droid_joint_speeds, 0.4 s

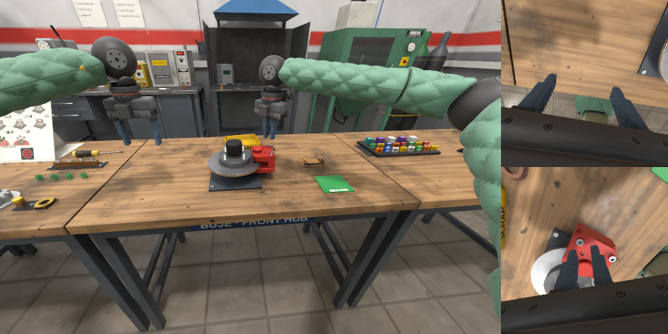R joints 109 39 -95 100 105 -95 110, 777 -142 156, 0 0 -100, -76 -65 0, 20. L joints 107 54 -85 112 -74 103 -124, 683 259 191, 0 0 -100, -6 -100 0, 80. Torso joints 479. Base. Head -6 31. Camera 152 -8 410, 85 -9 -53, -10 -99 0

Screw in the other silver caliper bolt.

[-0.09, 0.03, 0.14, 0.06, -0.05, -0.08, -1.85, 0.82, 0.00, 0.00, 0.00, 0.00, 0.00, 0.00, 0.00, 0.27, 0.002, 0.000, 0.000, 0.000, 0.00, 0.00]
